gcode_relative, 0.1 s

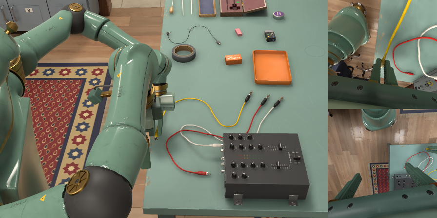R 410 -35 328, 0 0 -100, 0 100 0, 110. L 460 256 61, -10 -46 -88, 98 -22 0, 9. Base. Camera 403 -680 1016, 7 73 -68, 99 -13 -5

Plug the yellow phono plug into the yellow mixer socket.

T2 G91 G1 X2.0 Y-1.8 Z1.7 A0.0 B0.1 C1.5 S0.0
